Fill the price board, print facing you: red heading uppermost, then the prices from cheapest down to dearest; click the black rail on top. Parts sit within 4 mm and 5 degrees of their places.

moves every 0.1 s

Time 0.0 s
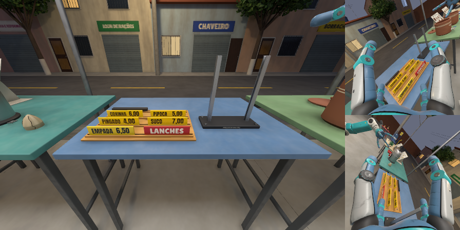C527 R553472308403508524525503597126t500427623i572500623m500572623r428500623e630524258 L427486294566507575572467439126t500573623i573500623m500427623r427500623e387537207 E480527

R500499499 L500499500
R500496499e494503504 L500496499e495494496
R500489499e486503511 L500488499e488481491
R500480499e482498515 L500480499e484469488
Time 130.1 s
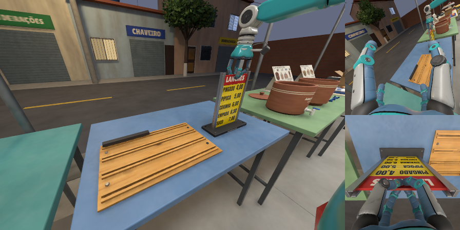C525 R573520395498600504404497528006t500492622i509500623m500511622r489500622e605462327 L412487271543507590586467462126t500573623i573500623m500427623r427500623e390529167 E463525

Rt500498500i502500500m500502500r498500500
R500500500499500500500t500497500i503500500m500503500r497500500
Rt500496500i504500500m500503500r497500500
R501499499500500500500t500486500i516500499m500513500r487500500
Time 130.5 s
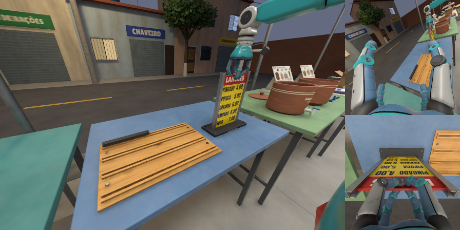C525 R573520395498600503404497528013t500488622i512500623m500514622r486500623e604462327 L412487271543507590586467462126t500573623i573500623m500427623r427500623e390529167 E463525

Rt500483500i518500499m500516500r484500500
Rt500488501i513500500m500511501r489500500
R500499500i506500501m500505501
R500492500t500494501i506500501m500506501r494500501
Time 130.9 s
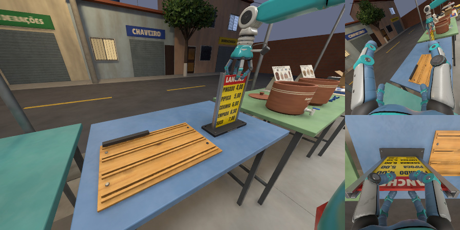C525 R573520395498600503404497528042t500472623i528500623m500528623r473500623e605462327 L412487271543507590586467462126t500573623i573500623m500427623r427500623e390529167 E463525

R500474500t500490500i510500500m500510500r490500500
R495459497i509500500r491500500
R482458491502500501500m500506500
R467468486504500502500
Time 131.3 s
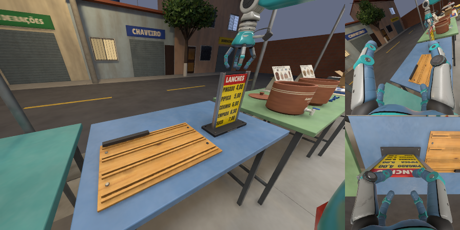C525 R570507394497600504404496528060t500463623i536500623m500536623r464500623e604459327 L412487271543507590586467462126t500573623i573500623m500427623r427500623e390529167 E463525

R456483483506500503500
R450495481506500503500e498495500
R447499479506501504500
R447500479507501504500
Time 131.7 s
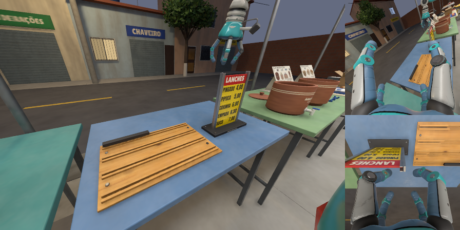C525 R549503386493599513405489528061t500462623i537500623m500537623r463500623e603457327 L412487271543507590586467462126t500573623i573500623m500427623r427500623e390529167 E463525

R448504480507500504500
R448508482506500503500
R448513483504500503500
R449518485503500502500
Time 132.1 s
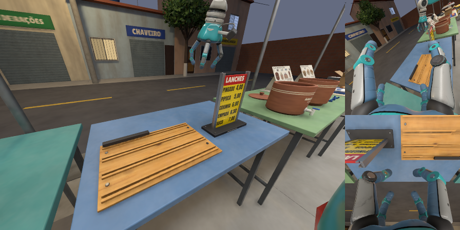C525 R526507378488597522405482527061t500462623i537500623m500537623r463500623e596460332 L412487271543507590586467462126t500573623i573500623m500427623r427500623e390529167 E463525

R452523487502500501500
R453527488502500501500e467513516
R454530489
R455530489501500501500
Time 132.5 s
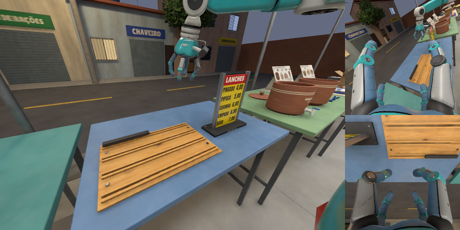C525 R505518373487596525406481527061t500462623i537500623m500537623r463500623e582466339 L412487271543507590586467462126t500573623i573500623m500427623r427500623e390529167 E463525

R456532490501500501500
R456531490502500501500
R455531489
R455531489501500501500
